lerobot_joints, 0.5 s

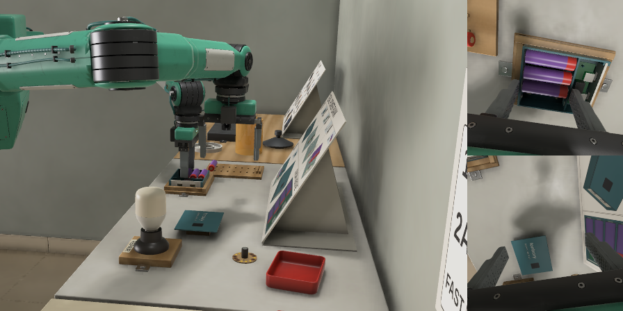R joints 101 50 -102 101 -84 85 -17, 594 -274 152, 0 0 -100, 92 -39 0, 110. L joints 88 15 -101 94 -93 80 -123, 550 -15 45, 0 1 -100, -39 -92 -1, 72. Torso joints 584. Camera 265 -1423 460, 27 93 -25, 96 -28 2
{"right_j1.pos": 100.9, "right_j2.pos": 49.9, "right_j3.pos": -102.0, "right_j4.pos": 101.1, "right_j5.pos": -84.0, "right_j6.pos": 85.2, "right_j7.pos": -16.9, "right_grip.pos": 100, "left_j1.pos": 88.0, "left_j2.pos": 15.3, "left_j3.pos": -100.6, "left_j4.pos": 94.5, "left_j5.pos": -93.1, "left_j6.pos": 79.7, "left_j7.pos": -123.4, "left_grip.pos": 65, "t1.pos": 584.2}

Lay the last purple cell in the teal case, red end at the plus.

{"right_j1.pos": 100.9, "right_j2.pos": 49.9, "right_j3.pos": -102.0, "right_j4.pos": 101.1, "right_j5.pos": -84.0, "right_j6.pos": 85.2, "right_j7.pos": -16.9, "right_grip.pos": 100, "left_j1.pos": 89.8, "left_j2.pos": 18.0, "left_j3.pos": -99.2, "left_j4.pos": 93.1, "left_j5.pos": -91.0, "left_j6.pos": 81.4, "left_j7.pos": -127.8, "left_grip.pos": 65, "t1.pos": 584.2}
